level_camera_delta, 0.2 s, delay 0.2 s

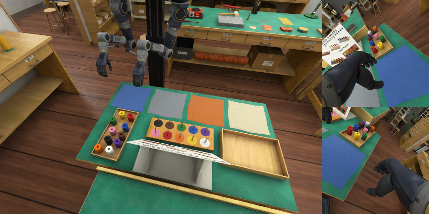R -391 684 903, 6 100 -1, -22 1 -98, 62, tips 15 8 125, 21 85 126, 4 86 125, -12 86 122, -28 88 109. L -160 675 792, -7 100 2, 22 0 98, 62, tips 15 -8 125, 21 -85 126, 4 -86 125, -12 -86 122, -28 -88 109. Base. Camera 836, 0 77 64, 100 0 0

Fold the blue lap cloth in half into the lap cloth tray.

R535534458499500497501t500499500i500500500m500500500r500500500l500500500 L514540490500500503501t500500500i500500500m500500500r500500500l500500500 B500500500
